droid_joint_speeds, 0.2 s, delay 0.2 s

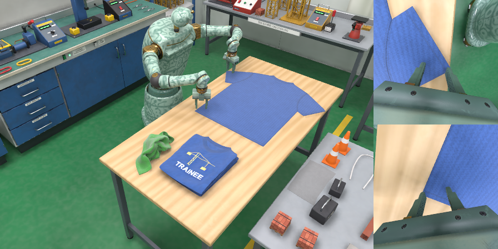R joints 104 42 -70 74 128 -130 -50, 655 -312 834, 0 0 -100, 79 61 0, 50. L joints 112 42 -84 108 134 -119 3, 538 178 833, 0 0 -100, -97 24 0, 50. Torso joints 123. Base. Camera 1625 -1569 2033, -50 58 -65, 76 65 -1

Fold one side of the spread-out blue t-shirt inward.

[-0.01, 0.00, 0.00, -0.01, -0.01, 0.01, -0.01, 0.55, -0.02, 0.01, 0.00, 0.01, -0.02, 0.01, 0.00, 0.54, 0.000, 0.000, 0.000, 0.00]
